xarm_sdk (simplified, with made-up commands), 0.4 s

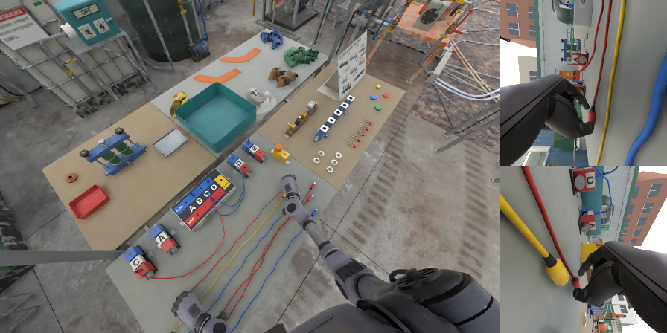R 447 -373 22, 35 -69 -63, 94 25 24, 12, tips 15 27 124, 22 66 126, 5 43 74, -11 40 66, -27 38 60. L 151 319 24, 13 76 -64, -97 -2 -24, 13, tips 15 -27 124, 22 -66 125, 5 -44 74, -11 -40 66, -27 -38 60. Base. Head -24 64. Camera 217 -25 899, 41 -18 -89, -40 -92 0
right.set_servo_cartesian([447.3, -373.4, 21.7, 159.3, 47.4, 89.6])
right.set_gripper_position(110)
right.move_thumb(14.9, 27.0, 124.4)
right.move_index(22.1, 65.8, 125.8)
right.move_middle(5.0, 43.3, 74.2)
right.move_ring(-11.3, 40.0, 65.9)
right.move_little(-27.1, 38.0, 59.7)
left.set_servo_cartesian([150.8, 319.1, 23.9, -159.7, 47.3, -73.3])
left.set_gripper_position(113)
left.move_thumb(14.8, -26.9, 124.1)
left.move_index(22.1, -65.6, 125.4)
left.move_middle(5.0, -43.7, 74.2)
left.move_ring(-11.3, -39.9, 65.8)
left.move_little(-27.0, -37.6, 59.6)
base.move(0.0, 0.0, 0.0)
head.move(-23.8, 63.5)

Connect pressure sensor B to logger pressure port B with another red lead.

right.set_servo_cartesian([447.7, -373.3, 13.3, 159.3, 47.2, 89.7])
right.move_thumb(15.3, 26.6, 124.3)
right.move_index(22.3, 65.7, 125.8)
right.move_middle(5.0, 43.5, 73.6)
right.move_ring(-11.6, 39.9, 65.4)
right.move_little(-26.7, 38.0, 59.0)
left.set_servo_cartesian([150.2, 319.5, 14.1, -159.7, 47.3, -73.3])
left.set_gripper_position(112)
left.move_thumb(14.1, -27.5, 124.1)
left.move_index(21.5, -66.1, 125.6)
left.move_middle(5.0, -43.8, 73.8)
left.move_ring(-11.5, -40.2, 65.8)
left.move_little(-27.3, -37.6, 59.7)
